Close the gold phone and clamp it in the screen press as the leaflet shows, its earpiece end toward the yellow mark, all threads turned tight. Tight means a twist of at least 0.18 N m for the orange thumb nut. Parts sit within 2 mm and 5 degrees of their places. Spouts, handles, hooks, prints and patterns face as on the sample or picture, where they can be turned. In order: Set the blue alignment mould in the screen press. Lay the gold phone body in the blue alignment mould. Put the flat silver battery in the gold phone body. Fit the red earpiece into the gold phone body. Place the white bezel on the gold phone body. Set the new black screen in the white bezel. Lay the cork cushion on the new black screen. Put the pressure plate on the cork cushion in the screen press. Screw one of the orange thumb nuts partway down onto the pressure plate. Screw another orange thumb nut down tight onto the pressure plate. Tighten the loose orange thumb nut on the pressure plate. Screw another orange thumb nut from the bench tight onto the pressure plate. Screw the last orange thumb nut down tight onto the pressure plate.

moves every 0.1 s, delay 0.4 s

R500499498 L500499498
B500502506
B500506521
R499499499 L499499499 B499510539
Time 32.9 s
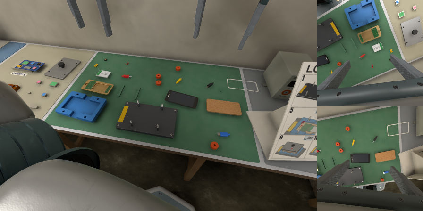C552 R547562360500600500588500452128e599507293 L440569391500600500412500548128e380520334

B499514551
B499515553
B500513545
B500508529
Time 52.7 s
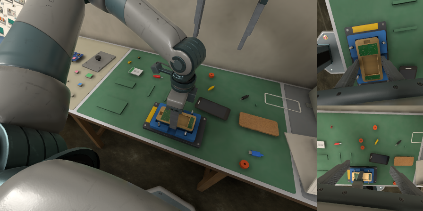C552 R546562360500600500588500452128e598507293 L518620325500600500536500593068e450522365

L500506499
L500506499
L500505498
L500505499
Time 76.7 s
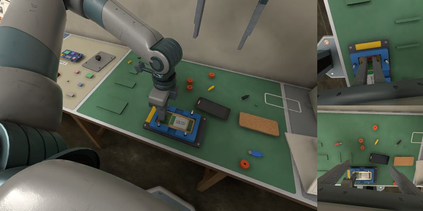C552 R546562360500600500588500452128e598507293 L505622329500600500536500593016e434525364

L501500498500498500500
L502502498500497500500
L502503498500497500500
L501504499
hold
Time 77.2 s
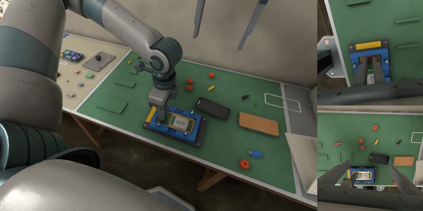C552 R546562360500600500588500452128e598507293 L505622329500600500535500594016e434525364

hold
L500501499
hold
hold
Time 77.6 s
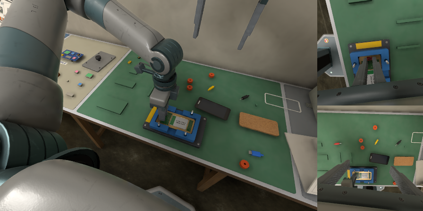C552 R546562360500600500588500452128e598507293 L505623329500600500533500594016e434526364

L500500499
L500499499
hold
hold
L500500499
L500501499
hold
hold
L500500499
L500499499
hold
L501499499
L501500500
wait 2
L500500499
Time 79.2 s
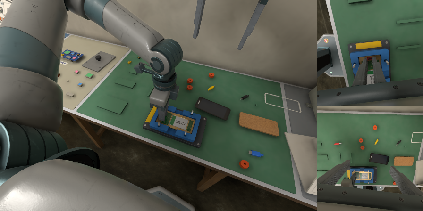C552 R546562360500600500588500452128e598507293 L505623329500600500533500594016e434526364

hold
L499500499
L499500498
hold
L500500497
L501500497
L502500498
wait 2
L501500500
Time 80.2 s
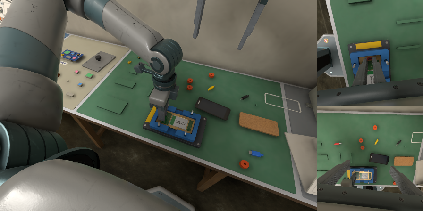C552 R546562360500600500588500452128e598507293 L505623329500600500533500594016e434526364

L501501500
L500501500
hold
L500501499
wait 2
L500499499
L500498499
L500496499
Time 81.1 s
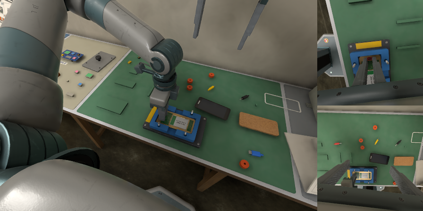C552 R546562360500600500588500452128e598507293 L505623329500600500533500594016e434526364

L500494499
hold
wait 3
L501500499501502500500
L501502498501504500500
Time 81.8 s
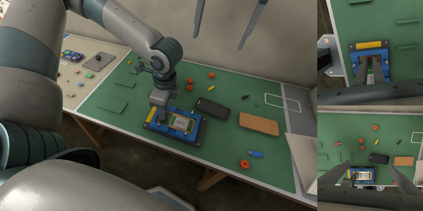C552 R546562360500600500588500452128e598507293 L505622329500600500533500594016e434526364

L501503498
L500503498
L500502499
hold
hold
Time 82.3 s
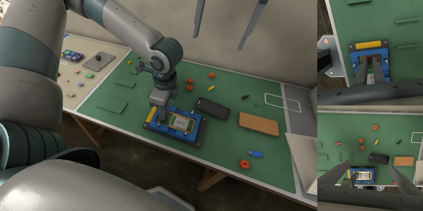C552 R546562360500600500588500452128e598507293 L505623329500600500536500593016e434526364

hold
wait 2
L500500499
hold
hold
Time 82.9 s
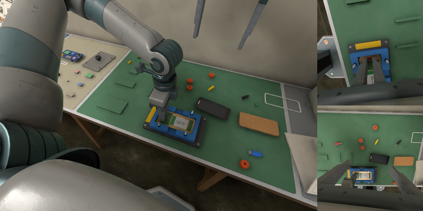C552 R546562360500600500588500452128e598507293 L505623329500600500536500593016e434526364

L500500499500500500506
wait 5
Re497495499
Re493483494
Re489472490
Re484466487
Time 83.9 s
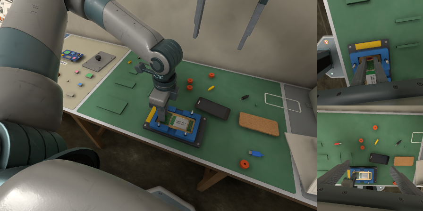C552 R546562360500600500588500452128e598507293 L505623329500600500536500593022e434527364

Re481465487
Re478466487
Re475467487
Re472469488
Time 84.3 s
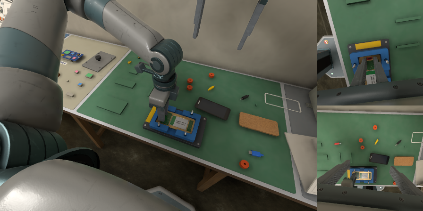C552 R546563360500600500588500453128e595500290 L505623329500600500536500593022e434527364

Re470472488
Re468475490
Re466477490
Re464479492
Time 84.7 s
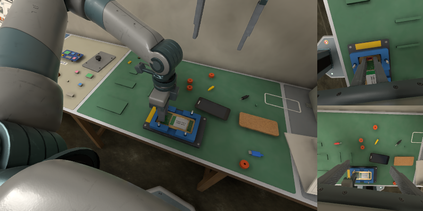C552 R546563360500600500588500453128e588488285 L505623329500600500536500593022e434527365

Re463482492
Re464485494
hold
hold
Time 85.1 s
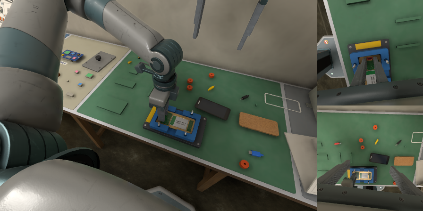C552 R546563360500600500588500452128e578480282 L505623329500600500536500593022e434527365

hold
hold
hold
L501497499
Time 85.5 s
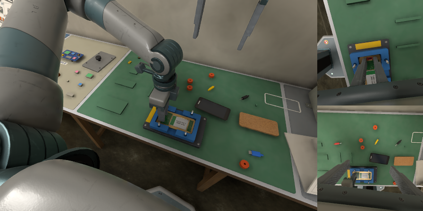C552 R547563360500600500588500452128e569475279 L505623329500600500536500593022e435527365

R501500498500499500460 L501493499
R507503498500496500460 L500483500
R516507497500492500471e523509504 L498474501500500500527e491482494
R531515496500484500500e547518506 L492470508
R546523495500477500500e569529506 L483472518500501500500
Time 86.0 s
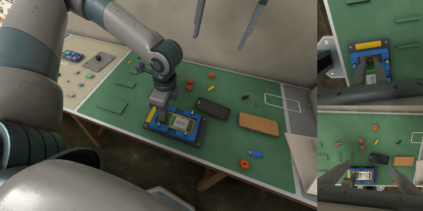C552 R547563360500600500588500453114e569475279 L505623329500600500536500593022e434526364

R557530494500470500500e583540505 L472480531
R563533494500467500500e585548503 L461488542
R565534494501466500500 L454495549500501501500
R566534494501466500500 L450498552501502501500
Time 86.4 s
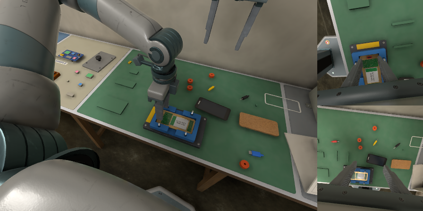C552 R554567359500600499594499466085e580479280 L503615332500600500536500593049e429521362

R567535493501465500500 L450498553501502501500
R567535493500465500500e548536491 L449498554501502501500e447519476
R567536493500465500500e542535491 L449499554e454518477
R567535493500465500500 L449499555501502501500e460516478
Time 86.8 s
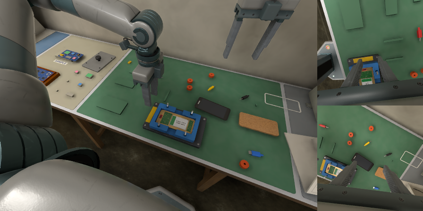C552 R574578358500600500600500502085e606492280 L490612346500600500538500593049e408525356

R566535493500465499500 L449499555e466516480
R566535493500465499500 L450499555501502501500e471514482
R566535493500465499500 L450499555e479512486
R567535493500465500500 L450499554501502501500e483510488
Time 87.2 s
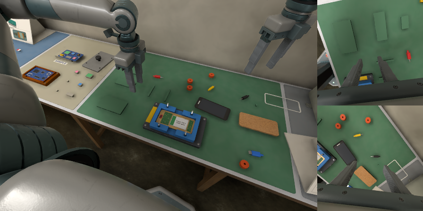C552 R598591356499600500589501545085e621503276 L472612366500600500540500592049e391531348

R566535493501465500500 L450498555e487509491
R563535493501467500500 L449498555e493506495
R552536494501472499500 L449498555501502501500
R539537495500479499500 L450499555
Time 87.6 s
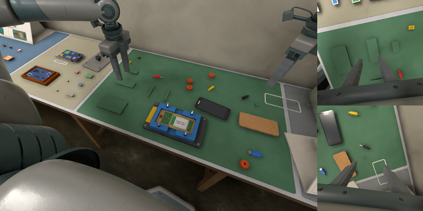C552 R617601355500600500569500572085e632515272 L457612382500600500541500591049e382535342

R523537497500487499500 L450499555
R512535498 L450499555501501501500
R505528498 L450499554501502501500e514496511
R502520499 L452499553
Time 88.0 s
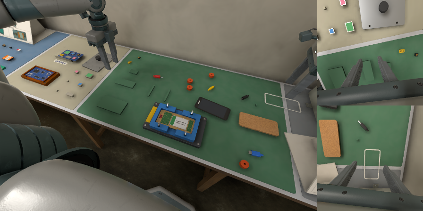C552 R634612353499600500542500591085e638526270 L441612399500600499543500590049e379538340

R500511498 L459503546
R500505499 L469508536502501501500
L481511523
L491511512
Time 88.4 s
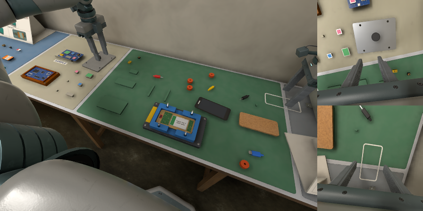C552 R638623353500600500537500593085e639532270 L423612418501600499545501589049e382538342

L497507505
R500499498
hold
L501499499500500500500
